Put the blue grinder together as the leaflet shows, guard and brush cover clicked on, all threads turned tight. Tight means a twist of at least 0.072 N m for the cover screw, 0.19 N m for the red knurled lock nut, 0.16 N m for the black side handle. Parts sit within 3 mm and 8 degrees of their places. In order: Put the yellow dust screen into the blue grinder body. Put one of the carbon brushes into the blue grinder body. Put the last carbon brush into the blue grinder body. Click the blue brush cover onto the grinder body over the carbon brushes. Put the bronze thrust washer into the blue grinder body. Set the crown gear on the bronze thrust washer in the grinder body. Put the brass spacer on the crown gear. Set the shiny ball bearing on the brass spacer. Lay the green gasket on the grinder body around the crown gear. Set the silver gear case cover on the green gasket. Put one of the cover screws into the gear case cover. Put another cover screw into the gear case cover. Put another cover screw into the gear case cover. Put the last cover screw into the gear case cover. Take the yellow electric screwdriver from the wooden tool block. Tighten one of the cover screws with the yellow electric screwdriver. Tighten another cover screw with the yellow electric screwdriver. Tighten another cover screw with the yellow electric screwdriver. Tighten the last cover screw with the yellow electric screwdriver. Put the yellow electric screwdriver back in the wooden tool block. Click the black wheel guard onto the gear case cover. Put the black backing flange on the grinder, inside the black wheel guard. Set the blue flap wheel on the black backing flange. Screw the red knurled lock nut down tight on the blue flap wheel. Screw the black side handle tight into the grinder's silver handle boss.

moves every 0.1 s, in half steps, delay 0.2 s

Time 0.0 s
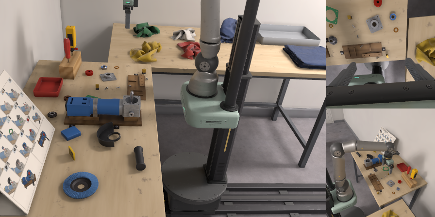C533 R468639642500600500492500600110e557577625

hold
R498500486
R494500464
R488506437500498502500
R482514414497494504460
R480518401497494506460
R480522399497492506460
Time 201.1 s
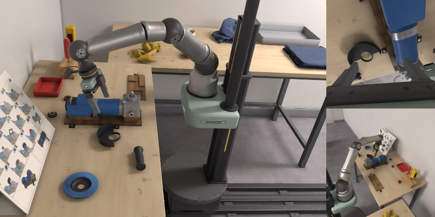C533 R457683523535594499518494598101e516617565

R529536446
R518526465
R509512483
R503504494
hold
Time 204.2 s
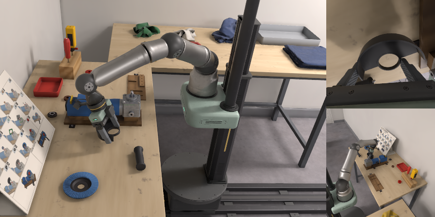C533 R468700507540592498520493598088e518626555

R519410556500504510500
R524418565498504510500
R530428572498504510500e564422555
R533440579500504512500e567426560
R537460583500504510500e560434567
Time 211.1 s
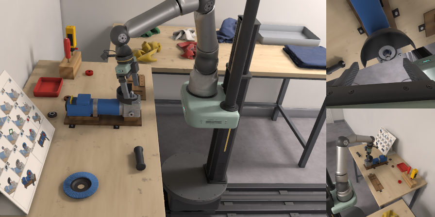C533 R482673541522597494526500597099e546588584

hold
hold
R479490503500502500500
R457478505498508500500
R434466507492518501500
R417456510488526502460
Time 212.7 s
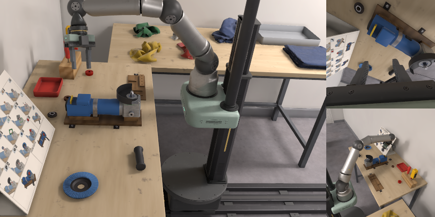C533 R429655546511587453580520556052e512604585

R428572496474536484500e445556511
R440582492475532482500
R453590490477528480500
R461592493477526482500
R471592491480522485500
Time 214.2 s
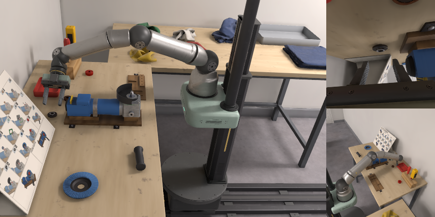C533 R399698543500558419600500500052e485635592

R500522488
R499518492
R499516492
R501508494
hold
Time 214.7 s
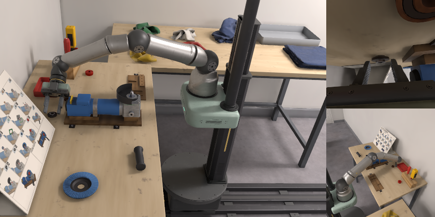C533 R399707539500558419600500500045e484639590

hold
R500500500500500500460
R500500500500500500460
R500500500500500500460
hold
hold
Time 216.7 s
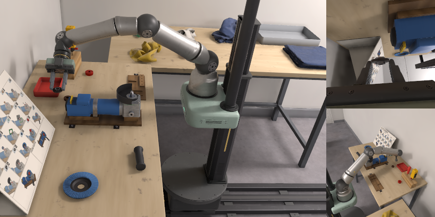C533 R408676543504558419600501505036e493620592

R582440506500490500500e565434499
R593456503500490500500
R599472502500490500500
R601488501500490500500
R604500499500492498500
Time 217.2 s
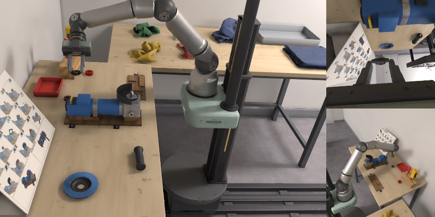C533 R429657545510559420599500513036e511601593

R604512499500492498500
R602522499500490500500
R598530498500492500500e556472516
R596534498500494500500
R592538497500494500500
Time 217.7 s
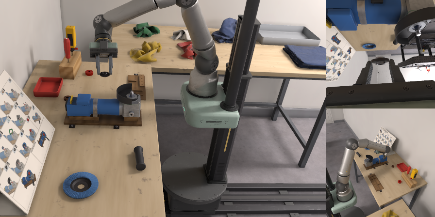C533 R458658545517558420598500521036e530587599

R581538499500494498500
R559532500
R535524500
R516512499
hold
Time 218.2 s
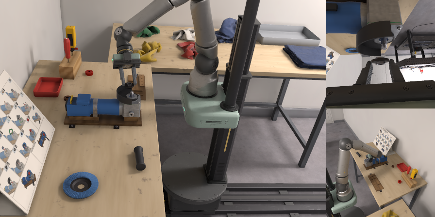C533 R481668544521558421597500525036e541582604

hold
hold
R498508500502500502500
R498516500
R500518500
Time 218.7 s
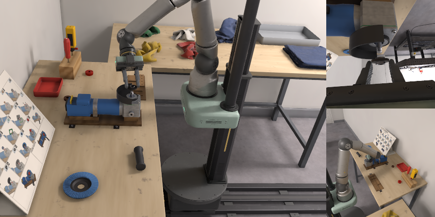C533 R483670544521558421597500526036e542582604

R500514500500500498500
R496512499504500487500
R494514499506500477500
R496514499505500485500
R498510500
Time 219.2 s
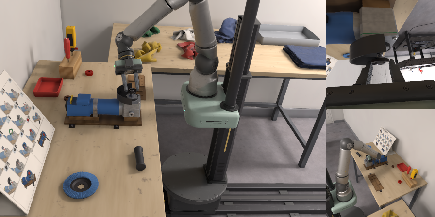C533 R482674544525559423596493526036e539584601

R502506500
R506504501500500502500
R506500501496500513500
R504500501494500521500
R502500500495498515500
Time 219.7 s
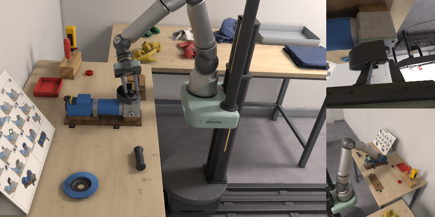C533 R483676544526559423596491525036e537585600

R500502500
R498502500
hold
hold
hold
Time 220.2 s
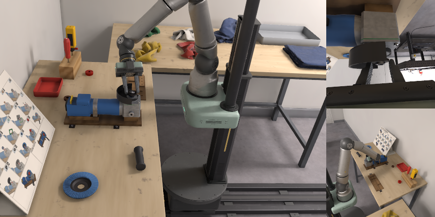C533 R483677544521559422597500526036e539584601

R500510500
R500520500
R500516500
hold
hold
R500502500500502500510
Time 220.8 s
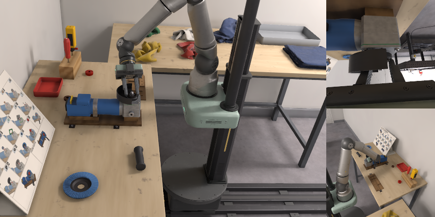C533 R483679544521558422597500526036e537585600

hold
hold
hold
R500498500
R500496500
R500484500
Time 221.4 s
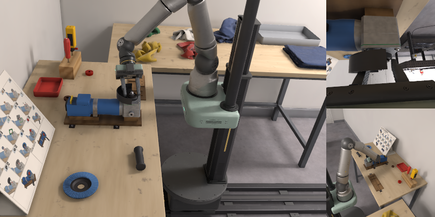C533 R483679544520558421597500525046e537585600

R500468500
R500462500
R500466500
R500476500
hold
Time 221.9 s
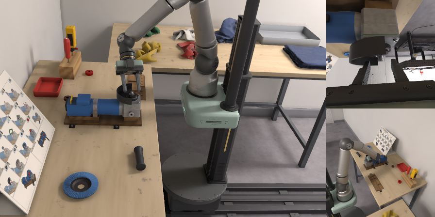C533 R483674544520559421597501525046e540583603

R500498500
hold
hold
R495494479
R491488456502502500500
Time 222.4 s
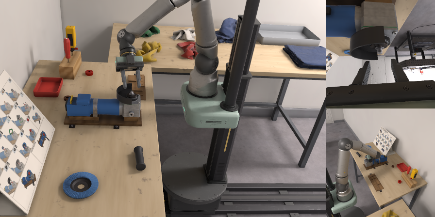C533 R483670544520559421597501525046e542582605

R487490431506504499500e501508470
R484498412508508499490
R480508401508512499500
R478512403508514499500
R480518403510514500500
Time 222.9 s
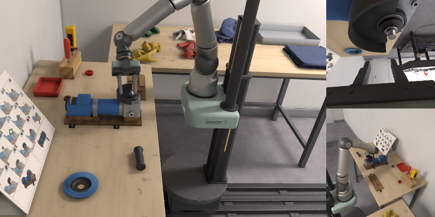C533 R479669527517562424598499521036e542584599

R480522403510514500500
R479524405510516500500
R479526407510518502500e496532437
R479526407510518502500e499536433
R477528405510518502500e497542433
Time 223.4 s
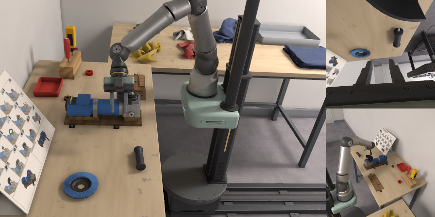C533 R474675500508570429600496507036e538590584

R477532407508518501500e497548433
R479532409508518501500
R479532409508518501500
R477534409508518501500
R477536409506516503500
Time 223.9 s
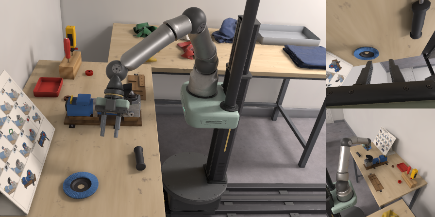C533 R468683474496576435600497490036e537603565

R479538409504516503500
R480538415504514503500
R481538422504512503500
R486530441
R490522462
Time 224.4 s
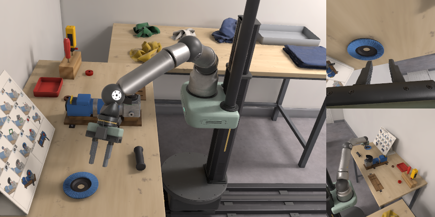C533 R462693449486579441597500477036e535625547

R493510483
hold
R498500500
hold
hold
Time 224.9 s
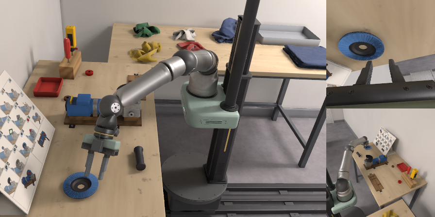C533 R461697442484579441597500475036e531637542

R498524498
R497544493500500498500
R497540491
R499522494
R499516496
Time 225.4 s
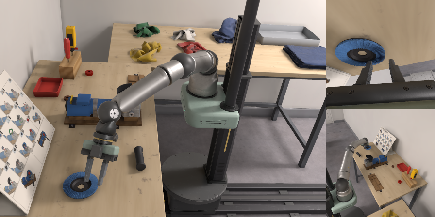C533 R460703441485580441597499475036e530640541

R497516495
R498510498
R500504498
hold
R500500500500500500464
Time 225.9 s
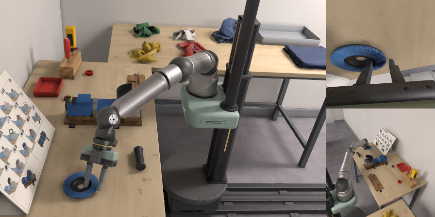C533 R460707439485579441597500475036e528644540

hold
hold
hold
hold
hold
hold
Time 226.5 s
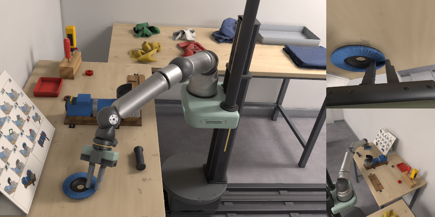C533 R460707440485579441597499475020e528644540

hold
R501490504
R502478512
R509466532502498500500e525450508
R515462553502496500500
R523456571502490500500
R525456583504486501500
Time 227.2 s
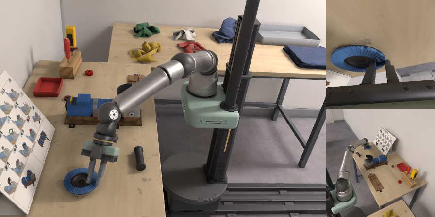C533 R461703443485580441597500475020e531638541

R526454586506484501500
R526454586506482499500
R526456587504478499500
R526458588504478499500e513438555
R526458587504478499500e515444555
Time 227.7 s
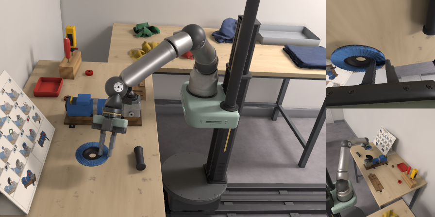C533 R467690465492581442599501488020e538613554

R526458587502476500500e512446559
R525460591502476500500
R525462591502476498500
R526462589500476498500
R525462591500476498500
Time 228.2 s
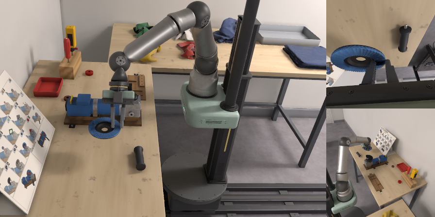C533 R475679490505582443600500509020e541597571

R527464592500476500500
R527468594500476500500
R527472594498478498500
R525474593498480498500
R524480597498480500500
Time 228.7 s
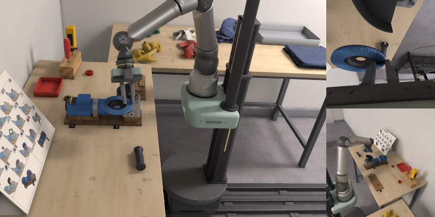C533 R483669515518582446595500532020e545586589

R526486598498482500500
R525500591498486498500
R521512583498488498500
R512522559
R507526532
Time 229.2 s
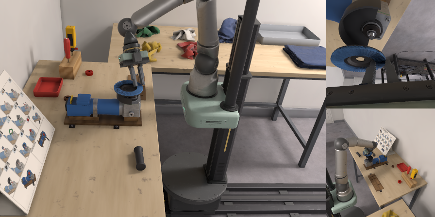C533 R491665541528580447588500547020e550580605

R502516512
R499504504
hold
hold
R498510500
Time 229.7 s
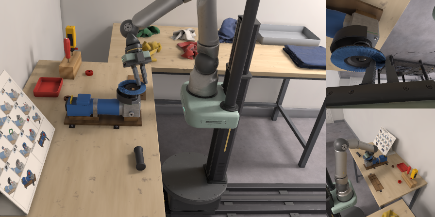C533 R493670550530580448587500550020e550580608

R498520502498498500500
R500520502e494504485
R500514500500500500500e496504485
R496506497506500491500
R492502497511500482500
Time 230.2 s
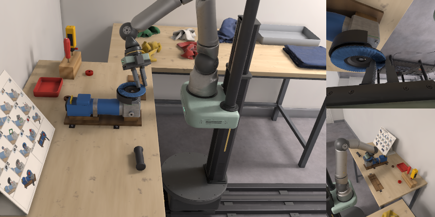C533 R493673550531579447586500550020e549580605

R494504497508500487500
R500506500
R504504503500502500500
R507504505500502500500
R507508505494500509500
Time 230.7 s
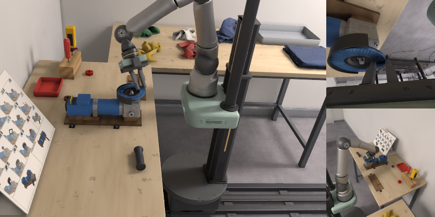C533 R492674550538579452586490550020e545582600

R504512503491500517500
R502508500494500513500
R500504500
R498504498
R498504500
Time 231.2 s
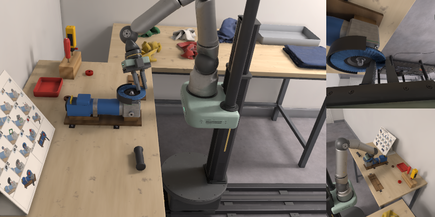C533 R493676550530579447587500550020e548581604

R500504500
hold
hold
R500504500500500500510
hold
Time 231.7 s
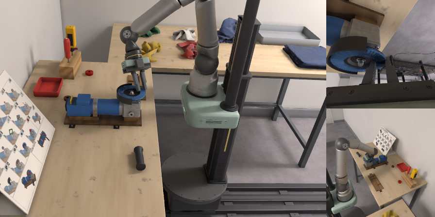C533 R493677550530579447587501550020e547581604

hold
hold
R500500500
R500496500
R500482498
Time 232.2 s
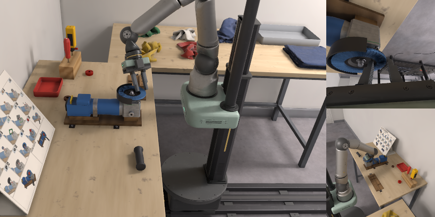C533 R492677550530579447587501550030e547581604

R500466500
R502466500
hold
hold
hold
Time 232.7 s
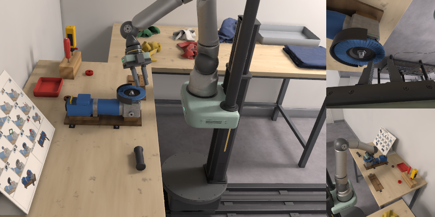C533 R493671550530579447587501550030e550580607

hold
R485492518502498502500
R467488537501492506500
R451494561500480514500
R436504577500470524524
R429514583501460531500
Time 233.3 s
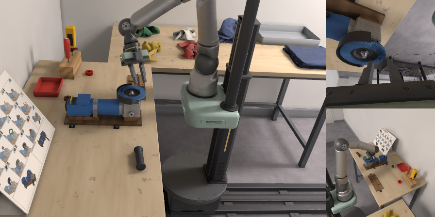C533 R489669554530580448585502552030e549580607

R431522584503454533500
R431526584502450535500
R433526584502448535500e460516485
R434526578505446533500
R437528575507444532500
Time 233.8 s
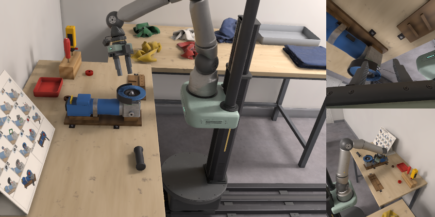C533 R470673577524588459555523581054e539583604

R438530577507442530500
R439530575509442528500
R437530575510442526500
R436530577510440524500
R434532580510440522500
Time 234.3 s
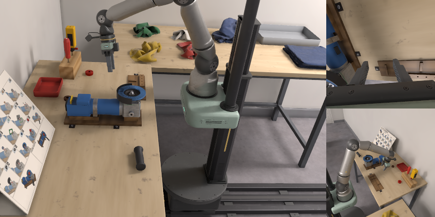C533 R453681599515596475498525597054e526589603

R434534580513442520500
R433534582513444516500
R434534580514446514500e447536513
R436534577512454512500
R442530569511462508500
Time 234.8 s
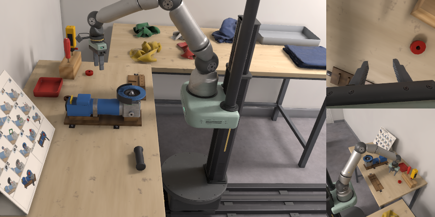C533 R434690621505599491442510581054e512596607

R454522555507478505500
R470516535504492503500
R485508516
R495502505
hold
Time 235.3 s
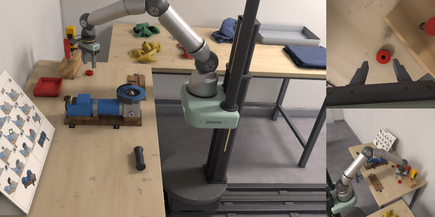C533 R420698638500600500421500561054e500605612

hold
R500524500500502500500
R500546500500504500500
R498542500
R500524500
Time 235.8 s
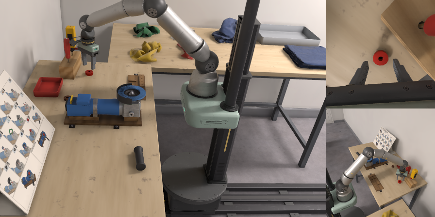C533 R420702639500600500421500561054e499606612

R500518502
R500516500
R500510500
hold
hold
